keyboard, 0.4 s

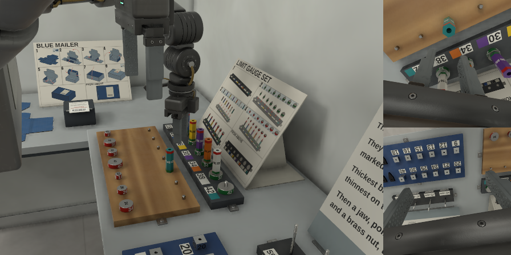R -69 154 513, 0 100 0, -40 0 92, 110. L -17 422 876, 1 100 0, 35 0 94, 35. Base. Camera 540, 1 41 91, 100 -3 0

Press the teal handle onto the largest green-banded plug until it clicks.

L> a23 f23 w4 q7
